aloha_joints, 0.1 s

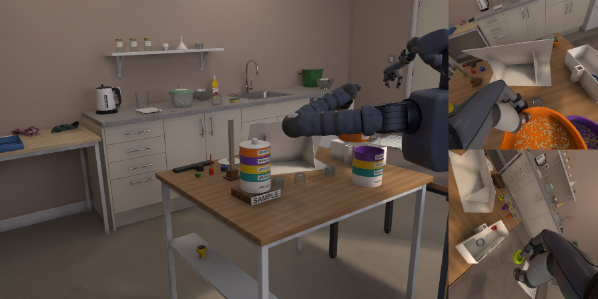R joints 99 36 -58 100 69 -101 17, 561 -165 422, 18 -29 -94, 85 53 0, 14, tips 15 26 124, 15 67 126, 6 43 74, -10 41 66, -21 39 60. L joints 76 58 -60 135 64 -96 103, 458 180 249, 5 -36 -93, -89 -44 12, 0, tips 15 -39 124, 21 -51 126, 4 -51 124, -12 -47 122, -28 -49 109. Torso joints 679. Base. Camera -1075 1116 654, 93 -24 -26, -26 -97 -4
[1.324, 1.014, -1.052, 2.348, 1.109, -1.668, 1.794, 0.00, 0.015, -0.039, 0.124, 0.021, -0.051, 0.126, 0.004, -0.051, 0.124, -0.012, -0.047, 0.122, -0.028, -0.049, 0.109, 1.720, 0.631, -1.014, 1.741, 1.199, -1.755, 0.295, 0.14, 0.015, 0.026, 0.124, 0.015, 0.067, 0.126, 0.006, 0.043, 0.074, -0.010, 0.041, 0.066, -0.021, 0.039, 0.060, 0.679, 0.000, 0.000, 0.000]

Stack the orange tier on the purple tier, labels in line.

[1.274, 0.936, -1.111, 2.316, 1.029, -1.581, 1.735, 0.00, 0.019, -0.069, 0.108, 0.019, -0.029, 0.114, 0.004, -0.047, 0.122, -0.012, -0.043, 0.120, -0.028, -0.049, 0.109, 1.722, 0.628, -1.014, 1.741, 1.200, -1.758, 0.299, 0.15, 0.015, 0.026, 0.124, 0.015, 0.067, 0.126, 0.007, 0.043, 0.074, -0.010, 0.041, 0.065, -0.021, 0.039, 0.059, 0.679, 0.000, 0.000, 0.000]
